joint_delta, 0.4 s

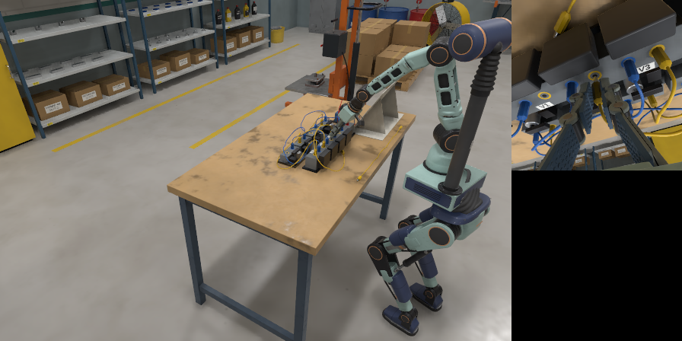R joints -47 13 -30 124 1 16 11, 522 143 114, 50 6 -87, -13 99 0, 13. Torso joints 278. Base. Camera -559 1472 944, 67 -51 -53, -62 -79 -2

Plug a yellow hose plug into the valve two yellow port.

R520511519505516482481487 B500500500
